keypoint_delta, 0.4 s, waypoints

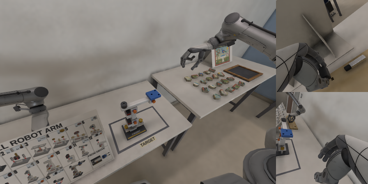R 308 281 557, -23 96 -14, -93 -18 31, 38, tips 14 23 134, 25 78 135, 7 77 136, -11 43 72. L -500 552 257, 1 100 -2, -46 3 89, 29, tips 15 -29 134, 26 -74 135, 7 -74 135, -11 -45 63. Base. Camera 633, 0 66 75, 100 0 0

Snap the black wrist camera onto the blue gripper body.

R500500500495499502504501499t500500500m500501500r500500499 L500496501507499486494500512t502482495i499509498m499508497r500499497 B500500500
